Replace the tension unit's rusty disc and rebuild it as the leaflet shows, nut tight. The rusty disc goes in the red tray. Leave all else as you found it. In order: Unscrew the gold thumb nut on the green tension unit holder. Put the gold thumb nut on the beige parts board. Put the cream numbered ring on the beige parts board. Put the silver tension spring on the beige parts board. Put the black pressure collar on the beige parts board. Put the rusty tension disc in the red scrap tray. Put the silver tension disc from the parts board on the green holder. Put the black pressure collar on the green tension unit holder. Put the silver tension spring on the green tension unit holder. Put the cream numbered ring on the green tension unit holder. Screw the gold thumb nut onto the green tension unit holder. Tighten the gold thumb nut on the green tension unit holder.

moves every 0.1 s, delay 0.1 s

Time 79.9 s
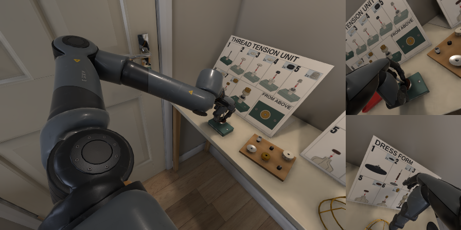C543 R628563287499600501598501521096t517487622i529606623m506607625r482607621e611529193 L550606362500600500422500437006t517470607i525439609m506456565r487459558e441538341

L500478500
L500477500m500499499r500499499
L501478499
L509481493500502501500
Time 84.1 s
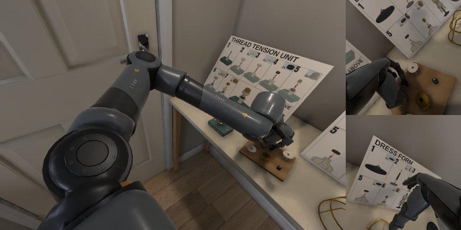C543 R628563287499600501598500521096t517487622i529606623m506607625r482607621e611529193 L589613333500600500405500470007t517470607i525439609m506455563r486458557e479550349

Lt500503500i500498500
Li500498500
Li500498500m500500501
Li500498500m500501505r500501505
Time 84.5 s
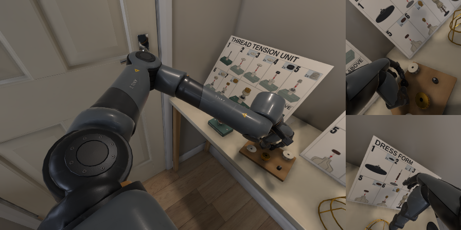C543 R628563287499600501598500521096t517487622i529606623m506607625r482607621e611529193 L589614333500600500405500470011t516473607i526436609m506455563r486458557e479550349

L501494500m500500506
L500487500t501501501i500498500m500500506r500501505
L499480500500498500500t501507501i501493500m500500506r500501505e499485499
L497475502500496500500m500501505r500501505e497484499
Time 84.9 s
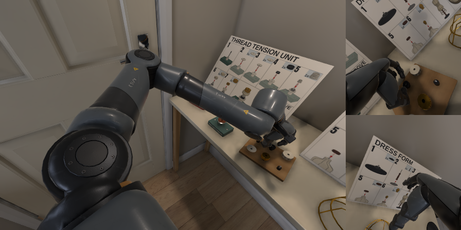C543 R628563287499600501598501521096t517487622i529606623m506607625r482607621e611529193 L589610333500600500405500469013t517474607i526434609m506455570r487459562e479549349

L493471505500495501500t500505500m500501504
L488469509500493501500m500500502
L481472514500493500500
L473476520500492500500
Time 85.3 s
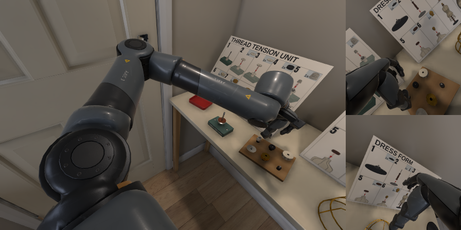C543 R628564287499600501598501521096t517487622i529606623m506607625r482607621e611529193 L585597336500600500408500461022t517480608i526428609m506456575r487460566e475542348

L466484525500492501500
L462491528500492501500
L459495530500492500500
L458498531500492500500
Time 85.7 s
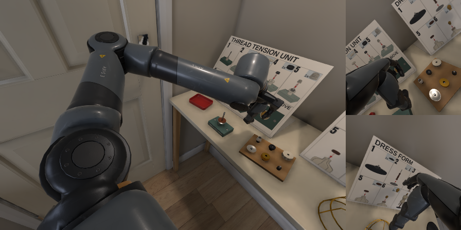C543 R628563287499600501598501521096t517487622i529606623m506607625r482607621e611529193 L570591347500600500414500450022t517480608i526428609m506456575r487460566e460538347

L459501530500493501500
L462502529500493501500
L473505520500493500500
L483508512500494501500
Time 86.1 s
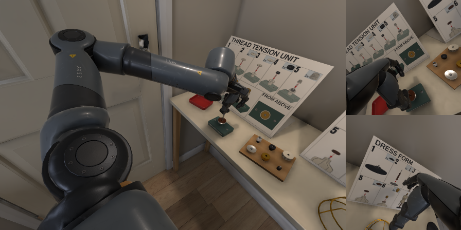C543 R628563287499600501598501521096t517487622i529606623m506607625r482607621e611529193 L553591360501600500420500440022t517480608i526428609m506456575r487460566e443535342

L493507505500497501500
L499503502
hold
L499499500500499500500
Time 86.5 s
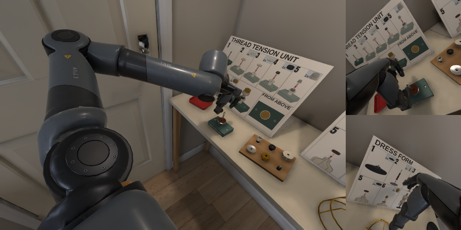C543 R628563287499600501598501521096t517487622i529606623m506607625r482607621e611529193 L550594362500600500422500437022t517480608i526428609m506456575r487460566e440535340

hold
L500500500500500500500
hold
L500505499
L500511499
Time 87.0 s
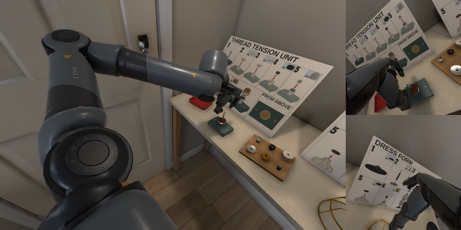C543 R628563287499600501598500521096t517487622i529606623m506607625r482607621e611529193 L550594362500600500423500437022t517480608i526428609m506456575r487460566e440535340

L500518499
L500523500e503503502
L500524500
L500519500
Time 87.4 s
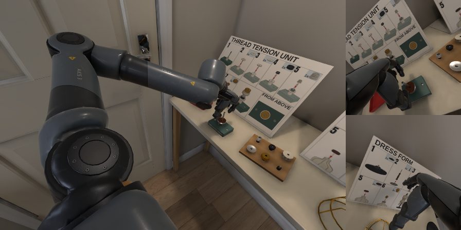C543 R628563287499600501598500521096t517487622i529606623m506607625r482607621e611529193 L550601362500600500422500437022t517480608i526428609m506456575r487460566e441536341

L499515499
L500511500
L500507500
hold
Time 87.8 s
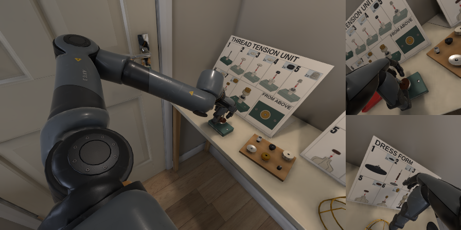C543 R628563287499600501598500521096t517487622i529606623m506607625r482607621e611529193 L550608362500600500422500437022t517480608i526428609m506456575r487460566e442538342

hold
Lt500498500i500502500
Lt500492500i499507500
Lt500494500i500503500
Lt500497499i500502499m500500499r500500499
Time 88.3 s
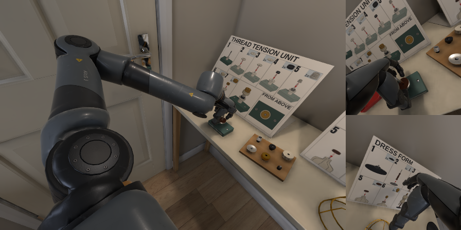C543 R628563287499600501598500521096t517487622i529606623m506607625r482607621e611529193 L550608362500600500422500437019t517478608i526430609m506456575r487460566e442538342

Lt501497498i500503498m500500497r500500497
Lt501496498i500505498
Lm500500497r500500497
Lt501494499i500505499m500500497r500500497
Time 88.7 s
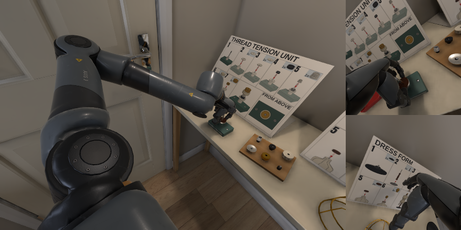C543 R628563287499600501598500521096t517487622i529606623m506607625r482607621e611529193 L550608362500600500422500437015t517475607i526433608m506456572r487460564e442538342

Lt501495499i500504499m500500497
Lt500497500i500502500m500500497r500500497
Lm500500497
Lr500499498
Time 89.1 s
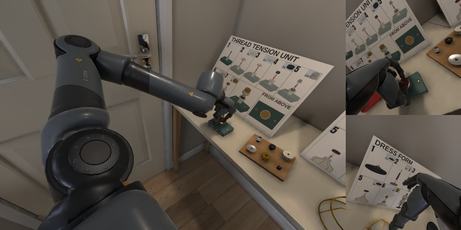C543 R628563287499600501598500521096t517487622i529606623m506607625r482607621e611529194 L550608362500600500422500437013t517474607i526434608m506456569r487460561e442538342

L500496501r500499500
L500489501
L500482500t500496499i500503499m500500501
L500477500
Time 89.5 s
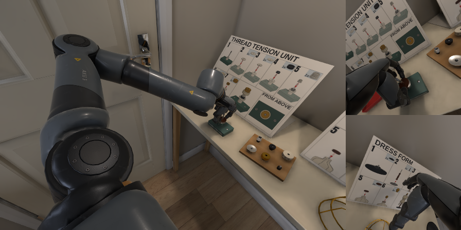C543 R628563287499600501598501521096t517487622i529606623m506607625r482607621e611529193 L550606362500600500422500437013t517474608i526434608m506456567r487459559e442538341

L500476501
L500477501
L498481505500496500500
L496485512499491500500
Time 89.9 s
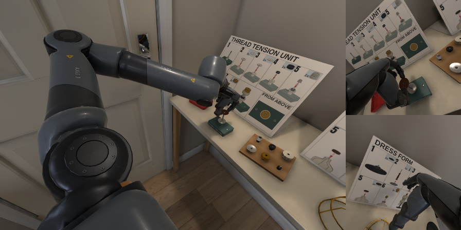C543 R628563287499600501598500521096t517487622i529606623m506607625r482607621e611529193 L550596362500600500423500437013t517474608i526434608m506456568r487459560e440535340

L494490519499488501500
L492494524499487501500
L490497528499486501500
L489499532498484501500
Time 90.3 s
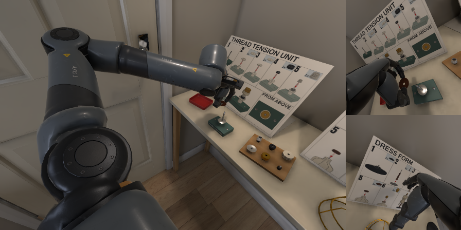C543 R628563287499600501598500521096t517487622i529606623m506607625r482607621e611529193 L547591369500600498434499425013t517474608i526434609m506456568r487459560e440534340

L489500533498483501500
L489501533499483501500
L489503531499483501500
L489506529499482501500e508500504
